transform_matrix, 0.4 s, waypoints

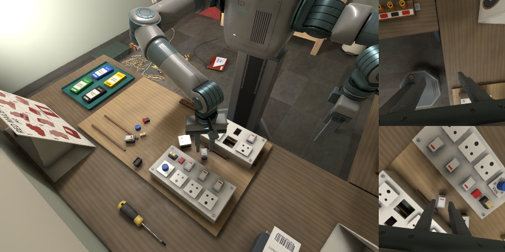R 604 105 74, 0 0 -100, 63 -78 0, 35. L 363 417 167, 0 0 -100, 100 0 0, 90. Base. Camera 950 320 727, -48 -39 -79, -60 80 -3
right matrix: 0.775 0.631 0.003 0.604 0.631 -0.775 0.000 0.105 0.002 0.002 -1.000 0.074; gripper: 0.035
left matrix: -0.002 1.000 0.000 0.363 1.000 0.002 0.000 0.417 0.000 0.000 -1.000 0.167; gripper: 0.090
base: 0.000 0.000 0.000

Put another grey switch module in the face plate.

right matrix: 0.776 0.631 0.003 0.604 0.631 -0.776 -0.001 0.106 0.002 0.002 -1.000 0.048
left matrix: -0.002 1.000 -0.001 0.363 1.000 0.002 0.000 0.417 0.000 -0.001 -1.000 0.167
